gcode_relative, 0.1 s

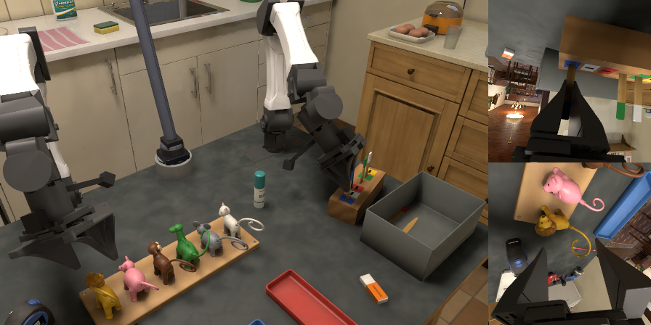R 324 -299 125, 53 3 -85, 59 71 39, 75. L 390 242 86, 71 25 -66, -33 95 1, 11. Camera 852 -360 637, -68 47 -56, 57 82 0

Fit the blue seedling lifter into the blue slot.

T2 G91 G1 X0.2 Y-0.1 Z-3.5 A0.0 B0.0 C0.0 S1.1
